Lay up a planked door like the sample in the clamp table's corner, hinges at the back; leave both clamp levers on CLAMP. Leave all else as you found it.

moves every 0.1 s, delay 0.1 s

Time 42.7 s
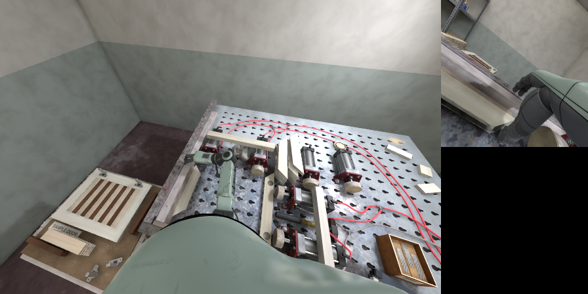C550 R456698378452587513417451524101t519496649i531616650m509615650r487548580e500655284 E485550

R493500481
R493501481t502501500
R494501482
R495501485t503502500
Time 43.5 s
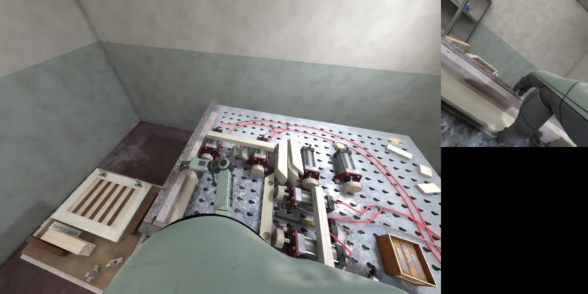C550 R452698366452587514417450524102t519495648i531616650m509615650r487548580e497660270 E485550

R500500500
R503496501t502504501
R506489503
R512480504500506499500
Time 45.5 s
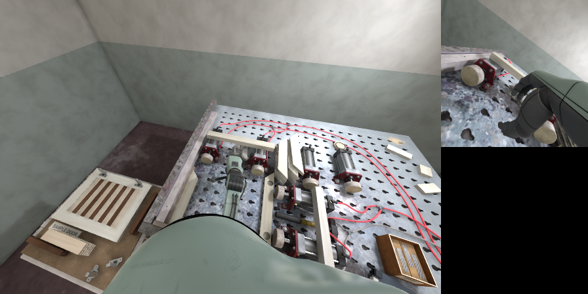C550 R517683363502596527525474593069t520512649i531600650m508601650r487548580e493664239 E485550

R537499479495527501500
R536499477496527502500
R535499477496528502500
R534498477495528502500
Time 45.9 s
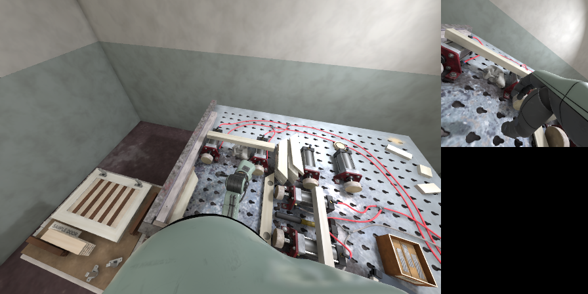C550 R533683353508598519562480576069t520512649i531600650m508601650r487548580e493664238 E485550

R534498476496528503500
R532499475496528503500
R530499475496527503500
R527499474497527504500
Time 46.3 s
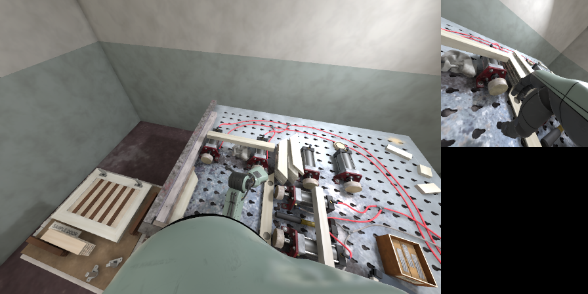C550 R548682341508599511589488544069t520512649i531600650m508601650r487548580e494664242 E485550

R525499472498528504500
R524498472498528504500
R523499472498528504500
R521502473499527504500
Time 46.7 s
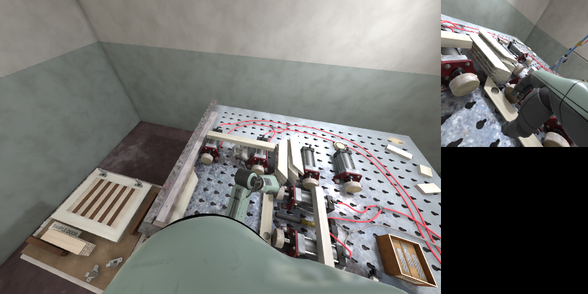C550 R558681328505600508600495504069t520512649i531600650m508601650r487548580e496664247 E485550

R519505474500525504500
R514508480499519503500
R509510487499513502500
R504507494499507501500
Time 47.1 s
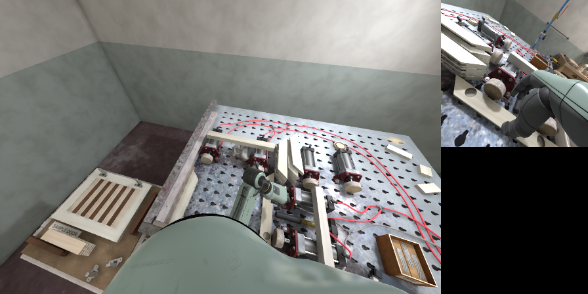C550 R564684320502600507597500474069t520512649i531600650m508601650r487548580e498664249 E485550

R501503498
hold
hold
hold
R500507501499500500500
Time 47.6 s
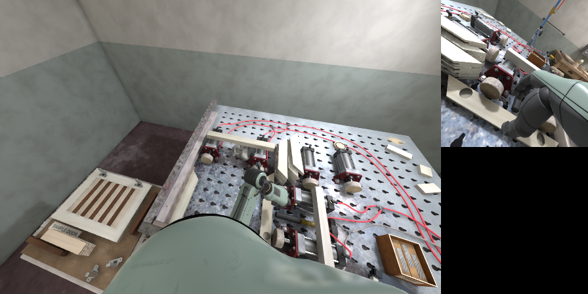C550 R565684319502600507596500472069t520512649i531600650m508601650r487548580e498664250 E485550

R500516501498500501500
R499527501497500501500
R499534502496500501500
R499532501497500501500
